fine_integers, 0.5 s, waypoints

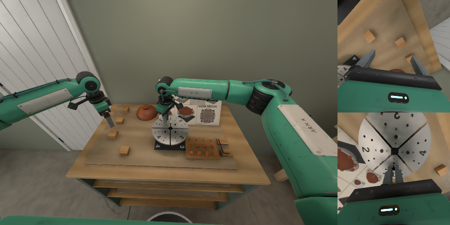R 596 37 148, 0 1 -100, -86 52 0, 8. L 545 342 186, -1 0 -100, 70 71 0, 104. Base. Camera 140 5 604, 75 3 -66, 3 -100 0
59617,3685,14769,-15437,27299,61,848,54548,34180,18646,-11861,-29023,9,10433,0,0,0

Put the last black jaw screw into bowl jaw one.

59480,3680,12600,-15407,27319,61,0,54573,34226,18616,-11977,-28970,30,10433,-2,15,1
